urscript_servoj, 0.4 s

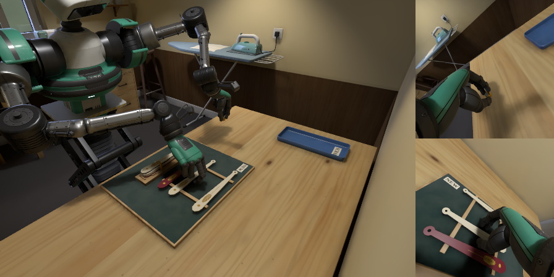R joints 77 19 -80 86 -146 78 -111, 591 4 29, 0 -3 -100, 100 -2 0, 29, tips 15 25 125, 24 68 126, 7 69 125, -10 40 65, -22 40 59. L joints 123 43 -130 101 84 -98 150, 491 305 87, 0 2 -100, 14 -99 -2, 11, tips 15 -33 124, 24 -58 126, 6 -59 126, -10 -41 61, -21 -40 56. Torso joints 219. Base. Camera 981 -398 508, -54 66 -52, 78 63 -1
servoj([1.3361, 0.3279, -1.3948, 1.4931, -2.5503, 1.3556, -1.9392]) # right
rq_move(179) # right
set_thumb([0.015, 0.025, 0.125]) # right
set_index([0.024, 0.068, 0.126]) # right
set_middle([0.007, 0.069, 0.125]) # right
set_ring([-0.010, 0.040, 0.065]) # right
set_little([-0.022, 0.040, 0.059]) # right
servoj([2.1499, 0.7500, -2.2676, 1.7667, 1.4720, -1.7061, 2.6195]) # left
rq_move(226) # left
set_thumb([0.015, -0.033, 0.124]) # left
set_index([0.024, -0.058, 0.126]) # left
set_middle([0.006, -0.059, 0.126]) # left
set_ring([-0.010, -0.041, 0.061]) # left
set_little([-0.021, -0.040, 0.056]) # left
set_torso([0.219])
set_base([0.000, 0.000, 0.0000])

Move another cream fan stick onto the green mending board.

servoj([1.3726, 0.3524, -1.3735, 1.5706, -2.5144, 1.4241, -1.9336]) # right
rq_move(167) # right
set_thumb([0.015, 0.023, 0.125]) # right
set_index([0.023, 0.070, 0.126]) # right
set_middle([0.007, 0.071, 0.125]) # right
set_ring([-0.010, 0.041, 0.065]) # right
rq_move(255) # left
set_thumb([0.015, -0.036, 0.123]) # left
set_index([0.023, -0.056, 0.125]) # left
set_middle([0.006, -0.058, 0.125]) # left
set_little([-0.021, -0.040, 0.055]) # left
set_base([0.000, 0.000, 0.0004])
